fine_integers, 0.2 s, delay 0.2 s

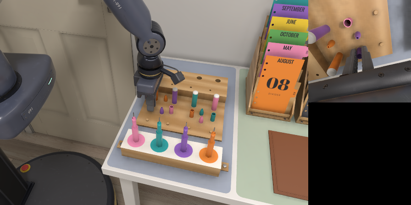R 467 99 19, 0 0 -100, -17 -99 0, 12. Base. Camera 535 -436 537, -8 72 -69, 100 10 -2
46680,9947,1891,31275,-2634,-42,1162,0,0,0

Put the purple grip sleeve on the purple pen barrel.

47960,7679,7761,31275,-2626,476,960,-20,-1,0
